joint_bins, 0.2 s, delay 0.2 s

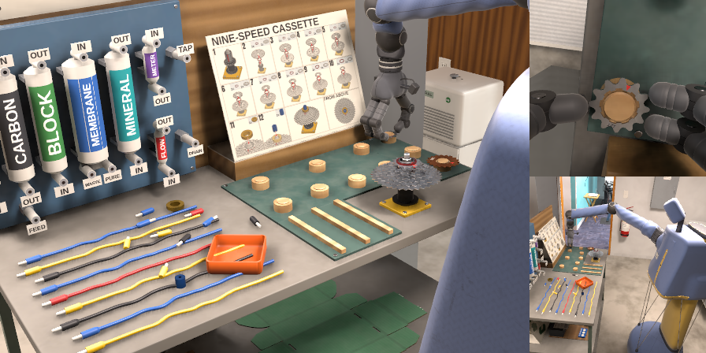R joints 112 53 -137 57 -73 26 8, 823 -787 844, -1 0 -100, 10 100 0, 48, tips 0 -36 159, 15 35 161, -15 34 160. Torso joints 583. Camera -172 675 1521, 65 -64 -41, -72 -69 -5

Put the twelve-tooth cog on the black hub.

128 128 128 128 128 128 128 65 128 130 128 128 126 128 128 126 128 128
